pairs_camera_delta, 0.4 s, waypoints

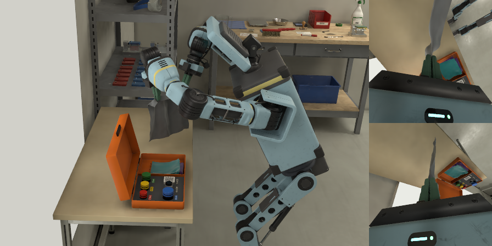R -4 -167 2236, -35 93 13, 73 36 -58, 2. L -120 -115 2123, 11 78 61, 73 36 -59, 2. Base. Camera 1052, 3 -91 -41

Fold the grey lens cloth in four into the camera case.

R: grip=+1 | L: position x=+0 y=+0 z=+0 | base forward=+0 left=+0 turn_left=+0.0
